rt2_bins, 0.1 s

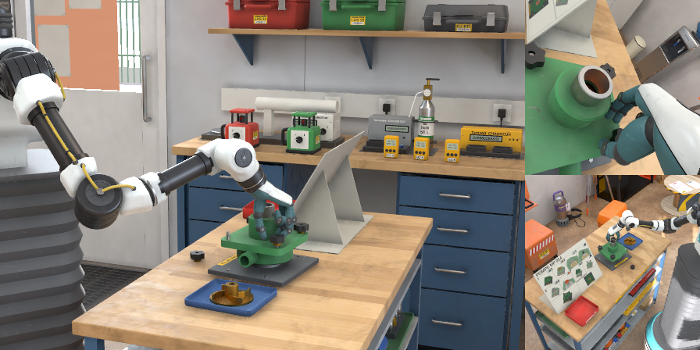R 495 -438 110, 0 0 -100, 100 0 0, 30, tips 15 24 124, 24 68 125, 6 70 125, -10 40 67, -21 39 60. Base. Camera -380 -1958 615, 48 86 -20, 87 -48 1

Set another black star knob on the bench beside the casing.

0 129 115 128 128 128 128 176 128 128 128 128 128 128 128 128 128 128 128 128 128 128 128 128 128 128
